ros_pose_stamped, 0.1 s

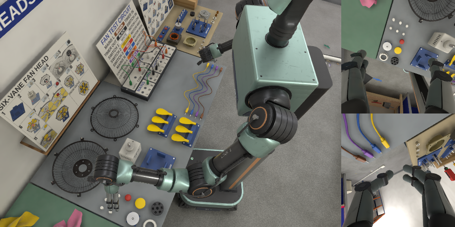R 116 -556 913, -22 -69 -69, 75 -57 33, 19, tips 0 -19 145, 12 18 147, -12 18 146. L 529 340 1080, 0 0 -100, 0 -100 0, 126, tips 0 75 145, 12 -74 147, -12 -74 147. Base. Camera 356 581 2070, -1 -51 -86, -100 -5 5
right_pose: {position: {x: 0.1160, y: -0.5555, z: 0.9127}, orientation: {x: 0.850, y: 0.350, z: -0.254, w: 0.301}}
right_gripper: {position: 0.0195}
right_thumb: {thumb_x: 0.0000, thumb_y: -0.0187, thumb_z: 0.1452}
right_index: {index_x: 0.0115, index_y: 0.0182, index_z: 0.1469}
right_middle: {middle_x: -0.0115, middle_y: 0.0176, middle_z: 0.1463}
left_pose: {position: {x: 0.5291, y: 0.3403, z: 1.0800}, orientation: {x: 1.000, y: 0.000, z: -0.001, w: 0.000}}
left_gripper: {position: 0.1261}
left_thumb: {thumb_x: 0.0000, thumb_y: 0.0751, thumb_z: 0.1454}
left_index: {index_x: 0.0115, index_y: -0.0741, index_z: 0.1465}
left_middle: {middle_x: -0.0115, middle_y: -0.0741, middle_z: 0.1465}
base: {forward: 0.0000, left: 0.0000, turn_left: 0.000}

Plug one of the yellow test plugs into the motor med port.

right_pose: {position: {x: 0.1102, y: -0.5584, z: 0.8894}, orientation: {x: 0.830, y: 0.373, z: -0.273, w: 0.312}}
right_gripper: {position: 0.0191}
right_thumb: {thumb_x: 0.0000, thumb_y: -0.0189, thumb_z: 0.1452}
right_index: {index_x: 0.0115, index_y: 0.0188, index_z: 0.1468}
right_middle: {middle_x: -0.0115, middle_y: 0.0173, middle_z: 0.1463}
left_pose: {position: {x: 0.5299, y: 0.3403, z: 1.0794}, orientation: {x: 1.000, y: 0.000, z: -0.001, w: 0.000}}
